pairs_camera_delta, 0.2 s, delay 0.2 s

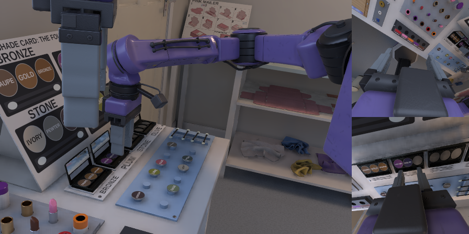R -126 65 799, -11 92 37, 27 -33 90, 36. L -88 -23 345, -10 92 37, -13 -38 92, 94. Base. Camera 409, 10 -92 -37

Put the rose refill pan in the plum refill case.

R: position x=+89 y=+14 z=-6 rotation rx=+0.0 ry=-0.4 rz=-0.2 | L: position x=+1 y=+0 z=+0 rotation rx=+0.0 ry=+0.0 rz=+0.1 | base forward=+0 left=+0 turn_left=+0.0
